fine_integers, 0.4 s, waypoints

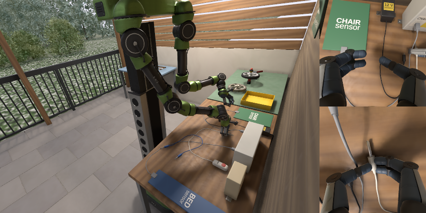R 434 208 802, 17 0 -98, -2 -100 -1, 5, tips 0 -10 127, 12 11 131, -12 12 131. L 390 418 927, 59 -1 -81, -2 -100 0, 26, tips 0 22 129, 12 -21 131, -12 -21 130. Base. Camera 634 -726 1574, -57 65 -50, 78 61 -9
43426,20770,80229,-31263,366,-2755,472,0,-1002,12655,1151,1111,13097,-1152,1248,13093,38982,41773,92657,29789,-312,9770,2593,0,2194,12949,1152,-2108,13050,-1151,-2108,13028,0,0,0

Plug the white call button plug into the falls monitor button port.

43412,18771,81783,-31264,368,-2753,0,0,238,11895,1152,-186,12283,-1152,-61,12358,38980,41764,92658,29788,-310,9766,2633,0,2156,12934,1151,-2162,13038,-1151,-2164,13011,6,-2,0
